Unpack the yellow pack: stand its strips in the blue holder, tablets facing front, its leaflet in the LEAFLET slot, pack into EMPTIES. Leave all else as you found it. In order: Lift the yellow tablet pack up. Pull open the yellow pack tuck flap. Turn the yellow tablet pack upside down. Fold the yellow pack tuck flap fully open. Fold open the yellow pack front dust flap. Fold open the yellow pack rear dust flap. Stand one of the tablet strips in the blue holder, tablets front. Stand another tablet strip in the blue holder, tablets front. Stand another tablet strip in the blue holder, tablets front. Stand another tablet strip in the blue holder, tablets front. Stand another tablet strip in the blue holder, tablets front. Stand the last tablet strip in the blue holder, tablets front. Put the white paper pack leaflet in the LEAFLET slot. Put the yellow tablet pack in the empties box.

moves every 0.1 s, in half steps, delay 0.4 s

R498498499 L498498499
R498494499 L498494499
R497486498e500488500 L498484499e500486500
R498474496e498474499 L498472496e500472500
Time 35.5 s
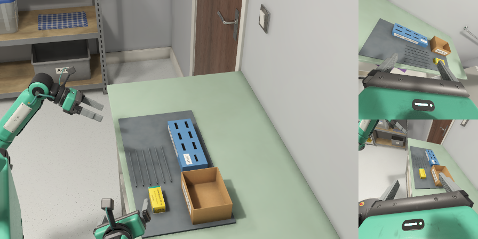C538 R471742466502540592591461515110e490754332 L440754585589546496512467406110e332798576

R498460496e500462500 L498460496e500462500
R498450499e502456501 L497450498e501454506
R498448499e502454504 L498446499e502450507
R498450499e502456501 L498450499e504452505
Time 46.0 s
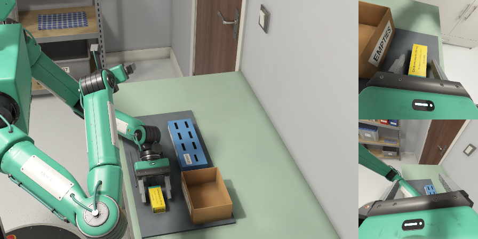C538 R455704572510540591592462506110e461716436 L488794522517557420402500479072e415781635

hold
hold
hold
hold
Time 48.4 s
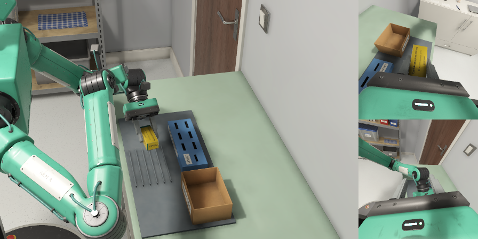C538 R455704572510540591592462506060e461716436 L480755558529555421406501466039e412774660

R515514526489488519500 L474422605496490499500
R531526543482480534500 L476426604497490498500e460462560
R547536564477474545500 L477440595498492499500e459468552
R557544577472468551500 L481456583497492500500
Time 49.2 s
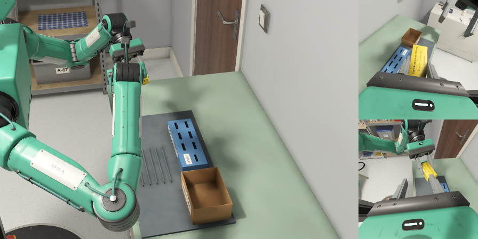C538 R464711583482552583596491526060e468717448 L470725602541552425412501452039e398759690

R512506511492492514500
R503502502
hold
hold
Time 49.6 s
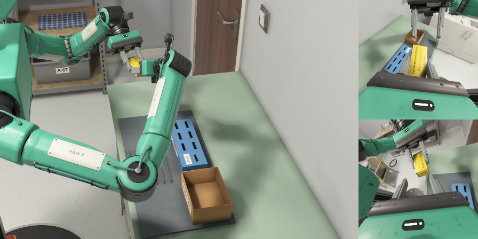C538 R474719597447554566585530544060e478721475 L469724610543551426414500450039e391757695

hold
hold
hold
R498496496 L496498495
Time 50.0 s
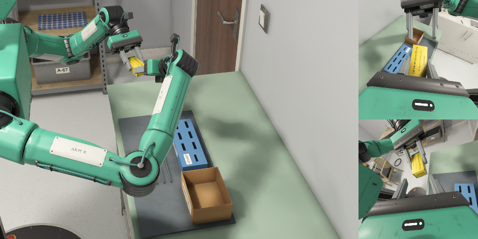C538 R475720598443553563582534546060e479722480 L468723610543551426414500450039e391756695

R496496495 L498498493
R496496495
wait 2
R494504505497498500500 L498498499500500500490
R491508513
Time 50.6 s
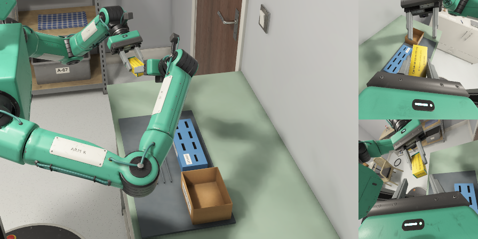C538 R475719598443553563582534545060e479721480 L468723609543551426414500450039e391757695

R485512524497498500500
R484514528497498498500
R485510527498498499500
R489504519
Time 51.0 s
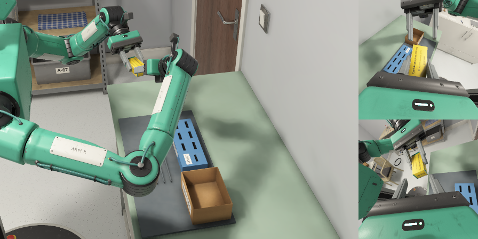C538 R475720598443554562582535546060e479721480 L469723609543551426414500450039e391757695

R492502507 L498498496
hold
hold
R497498498500500500477
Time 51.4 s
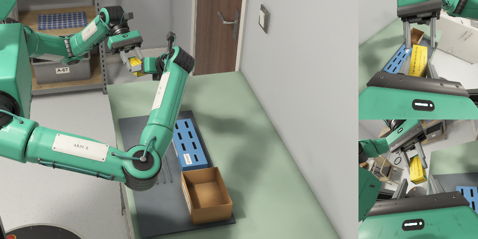C538 R472723604442555560581535546060e479722485 L469724609543551426414500450039e391757695

hold
hold
hold
hold
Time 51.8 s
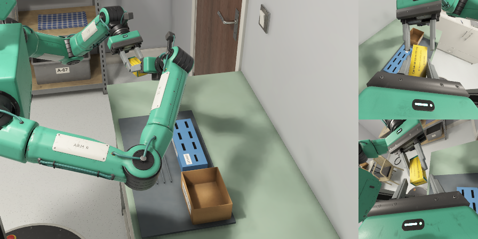C538 R471723605442555560581535546060e479722486 L469724609543551426414500450039e391757695

hold
R500498497500500500490
L497498498502500497500
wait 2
L497498498501500498490
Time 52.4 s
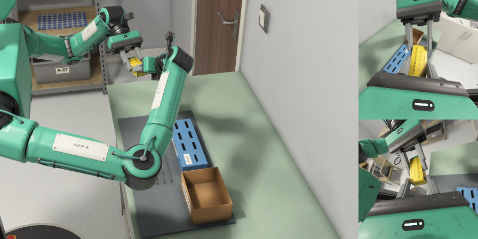C538 R471723605442555560582534547044e479722486 L469724609543551425414499450039e391757695

R500498497498502503504
hold
hold
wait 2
R498498496494502498500
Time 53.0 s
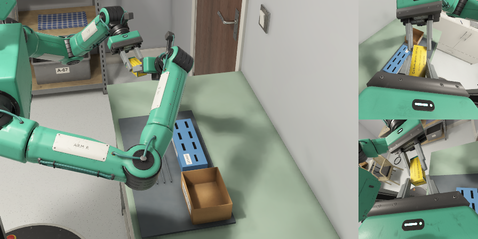C538 R471723605442555560581534547043e479722486 L469724609543551425414499450037e391757695

R498498496489502494500
R500498497483500493500 L498498499
R501500496480500490500
R501500496478502489500
R499500494479502487500
R499498494479502487500
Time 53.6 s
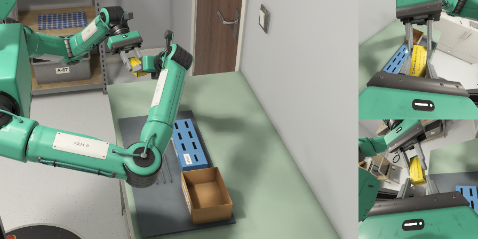C538 R471723605443558559582534546043e480720487 L468723609543550425413500450036e391757695

R500498493477502488500
R502498494477502488500
R501498496479502487500 L498498499503498500500
R498498496483502490500
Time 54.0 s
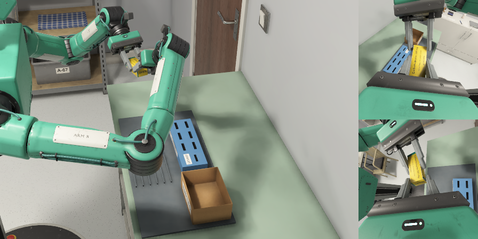C538 R472723604449571548585533541043e481712490 L469724609543550425413500450036e391757695

R498500496486502492513 L498496496501498498504
hold
R497500498
hold
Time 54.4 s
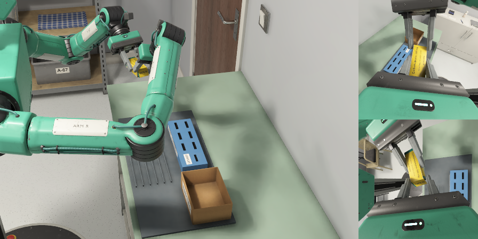C538 R472723604456582536588531536042e482703494 L469724609543551426413500450036e391757695

L497500498499500502500
R498498496510500500500
R498500496525500503500 L498498499
R500500493546500509500
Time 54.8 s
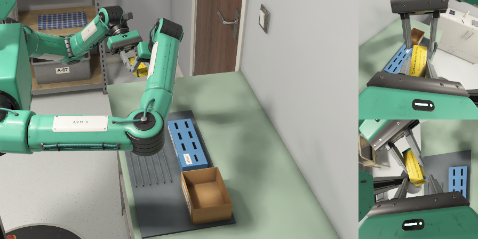C538 R472723604459585533589530534055e482700496 L469723609544551426414501449037e391756695

R503502492563498512500
R504502491572498513500 L499498494500500500504
R503502492577500514500
R502504494575500516500
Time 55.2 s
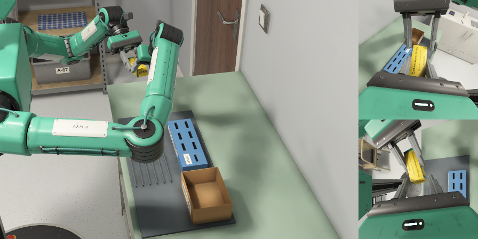C538 R472723604457579543589528538055e482703493 L468724609544551426414500449037e391757695

R502504494569500514500
R502502494553500509500
R501500496535500506500
R498498499518500503500
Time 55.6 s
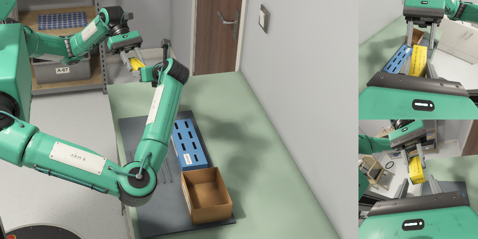C538 R473724602450542576586513549055e476729478 L469724609544551426414500449037e391757695

R498500499506500502500
hold
hold
hold
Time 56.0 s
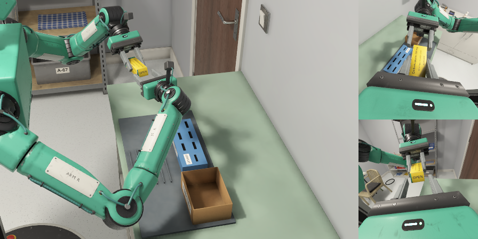C538 R474725602448511585585501552055e466751476 L469724609544551426414500449037e391757695

hold
R496498499
R494498501
R496498499
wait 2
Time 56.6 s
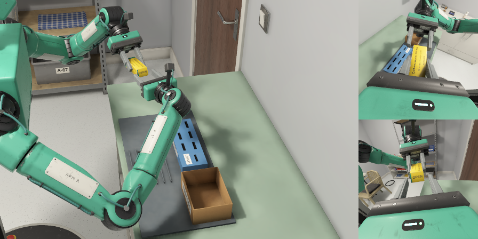C538 R474725602448510585585501552055e465753476 L469724609544551426414500449037e391757695

R496498495500498503500
R498498493500498503481
hold
R498498496
hold
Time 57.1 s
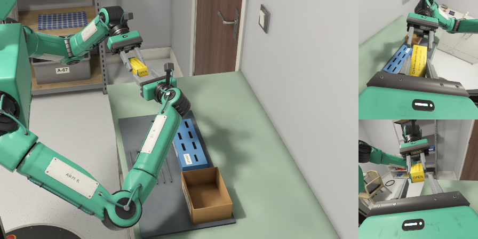C538 R473725602448510585585501552055e465753476 L469724609544551426414500449037e391757695

hold
R499496494
R503494490
R506486485
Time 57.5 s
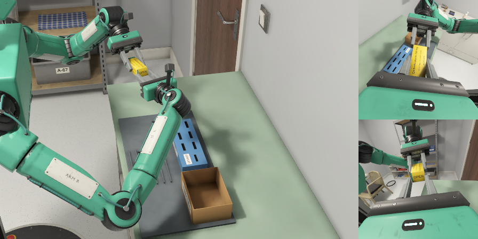C538 R473724601447509584585502553036e465753476 L469724609544551426414500449037e391757695

R507478483
R505470486
R503466492
R498466499
R494468505
